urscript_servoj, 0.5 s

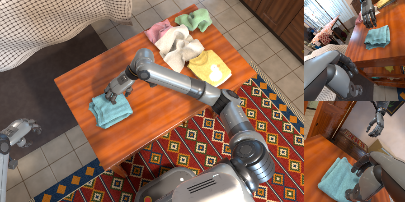R joints 44 32 -33 98 83 -76 -38, 561 1 846, 0 17 -99, 1 99 17, 45, tips 16 16 124, 26 77 125, 6 77 125, -15 78 121. L joints 34 93 -30 104 116 -59 -35, 554 364 916, 1 0 -100, -62 78 -1, 29, tips 16 -24 123, 26 -69 124, 6 -70 125, -15 -70 121. Torso joints 543. Base. Camera 143 74 1834, 32 -17 -93, -50 -87 -1
servoj([0.7612, 0.5620, -0.5687, 1.7096, 1.4485, -1.3207, -0.6692]) # right
rq_move(137) # right
set_thumb([0.016, 0.016, 0.124]) # right
set_index([0.026, 0.077, 0.125]) # right
set_middle([0.006, 0.077, 0.125]) # right
set_ring([-0.015, 0.078, 0.121]) # right
servoj([0.5972, 1.6244, -0.5269, 1.8153, 2.0181, -1.0249, -0.6095]) # left
rq_move(177) # left
set_thumb([0.016, -0.024, 0.123]) # left
set_index([0.026, -0.069, 0.124]) # left
set_middle([0.006, -0.070, 0.125]) # left
set_ring([-0.015, -0.070, 0.121]) # left
set_torso([0.543])
set_base([0.000, 0.000, 0.0000])

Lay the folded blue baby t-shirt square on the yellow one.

servoj([0.6974, 0.5566, -0.5845, 1.6701, 1.4402, -1.2750, -0.7567]) # right
rq_move(136) # right
rq_move(176) # left
set_index([0.025, -0.069, 0.124]) # left
set_base([0.000, 0.000, 0.0001])
